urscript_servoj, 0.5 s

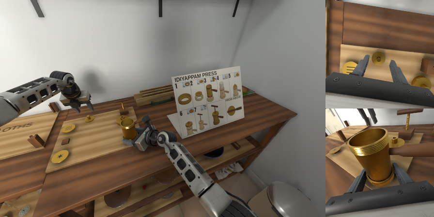R joints 28 -11 -40 68 -129 41 -46, 483 215 28, 31 86 -41, 94 -34 0, 69. L joints 72 54 -70 55 -109 73 24, 576 498 82, 27 12 -96, 40 -92 -1, 56. Torso joints 395. Base. Camera 126 12 482, 79 11 -61, 14 -99 0
servoj([0.4910, -0.1933, -0.7056, 1.1878, -2.2472, 0.7155, -0.7957]) # right
rq_move(94) # right
servoj([1.2508, 0.9400, -1.2189, 0.9633, -1.9017, 1.2684, 0.4229]) # left
rq_move(126) # left
set_torso([0.395])
set_base([0.000, 0.000, 0.0000])

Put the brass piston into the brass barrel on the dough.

rq_move(118) # right
servoj([1.2121, 0.9229, -1.2232, 0.9379, -1.9031, 1.2204, 0.4211]) # left
rq_move(177) # left
set_base([0.000, 0.000, 0.0002])
